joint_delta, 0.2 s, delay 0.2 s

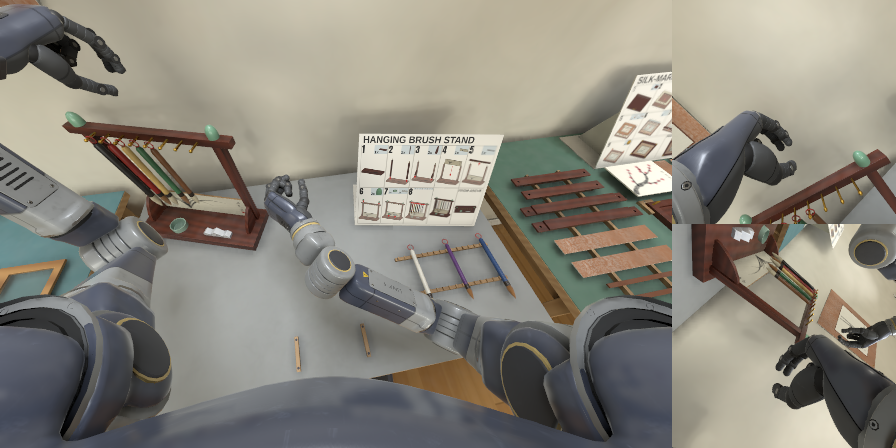R joints 8 20 -73 112 -44 -51 -35, 456 97 292, 99 -13 -3, 13 99 1, 18, tips 15 30 124, 24 64 126, 6 63 125, -10 40 66, -21 39 60. L joints 40 66 5 102 48 -104 -13, 511 377 492, 55 -10 -83, -82 14 -55, 22, tips 15 -28 125, 24 -65 125, 6 -65 126, -10 -40 66, -22 -39 60. Torso joints 567. Base. Head 0 57. Camera 104 0 674, 54 0 -84, 0 -100 0

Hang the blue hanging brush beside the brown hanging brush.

R490505503496498494504500t500500500r500500500l500500500 L504499503497503501496501t500500500i500500500m500500500r500500500l500500500 B503428452
